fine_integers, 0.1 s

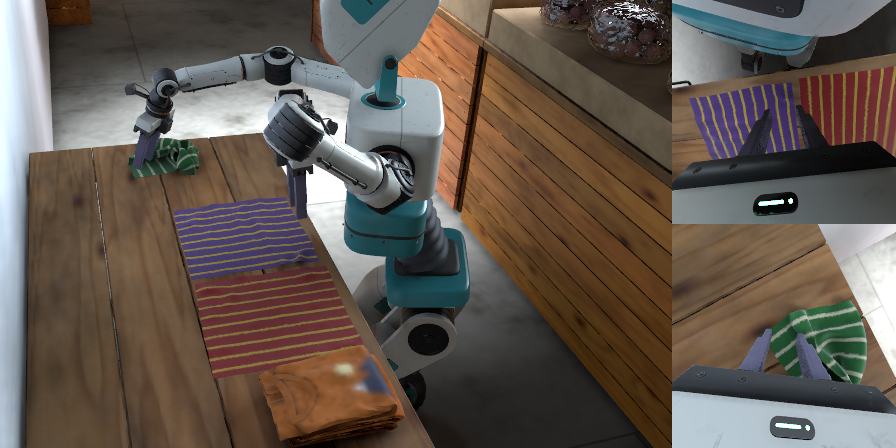R 715 -245 836, 33 -9 -94, -26 -97 0, 46. L 244 114 942, -8 -4 -100, -38 93 0, 45. Base. Camera 99 1638 1864, 3 -85 -53, -100 -7 6
71489,-24497,83580,30245,-3920,5283,4600,24378,11405,94238,5880,-30009,327,4539,0,0,0

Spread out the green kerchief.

71586,-24697,82479,30236,-3925,5314,4600,24371,11404,94242,5879,-30013,327,4539,0,2,0
